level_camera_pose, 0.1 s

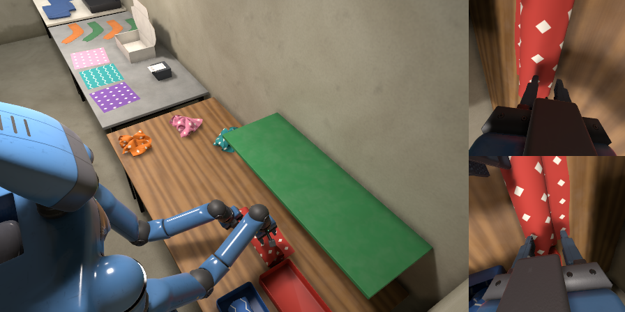R 165 1236 731, 24 96 15, 82 -28 50, 53. L 50 1280 822, 44 86 27, -73 51 -45, 34. Base. Camera 1348, 1 72 70, 100 -2 0
R541809433524596515582472550053 L513820456544586527427551455034 B500500500

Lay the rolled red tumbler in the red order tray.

R542809433525595516581470550055 L516819457544586526427551455034
